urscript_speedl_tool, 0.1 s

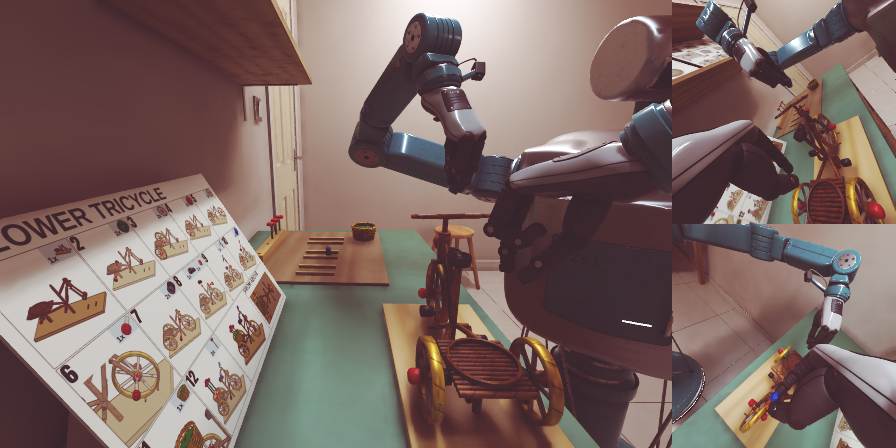R 191 62 499, 8 96 27, 11 26 -96, 3, tips 15 33 124, 16 57 126, 7 44 63. L 186 125 301, -19 97 17, 49 25 -83, 0, tips 15 -37 124, 16 -57 126, 6 -44 74. Base. Camera 1121, 0 25 97, 100 1 0

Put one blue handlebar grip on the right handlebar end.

speedl(in_tool([0.076, 0.049, -0.019, 0.30, -0.68, 0.03]), a=5) # right
rq_move(255) # right
set_thumb([0.000, 0.000, 0.000]) # right
set_index([0.000, 0.000, 0.000]) # right
set_middle([0.000, 0.000, 0.000]) # right
speedl(in_tool([0.000, 0.000, 0.000, 0.00, 0.00, 0.00]), a=5) # left
rq_move(255) # left
set_thumb([0.000, 0.000, 0.000]) # left
set_index([0.000, 0.000, 0.000]) # left
set_middle([0.000, 0.000, 0.000]) # left
set_base([0.000, 0.000, 0.00])
